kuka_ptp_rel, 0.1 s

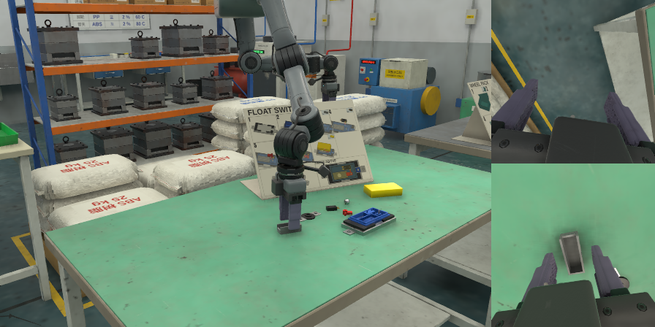R joints 14 21 103 49 41 -61 29, 44 -692 32, 0 1 -100, -18 98 1, 50. L joints -1 0 2 94 -1 -90 -1, 437 255 147, 5 0 -100, 0 -100 0, 94. Torso joints 666. Base. Camera -194 -1749 522, 11 95 -29, 99 -12 -1

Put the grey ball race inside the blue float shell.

R: PTP_REL {A1 -0.04, A2 0.27, A3 0.24, A4 -0.73, A5 -0.43, A6 0.46, A7 0.33}
R: GRIP(41.5)
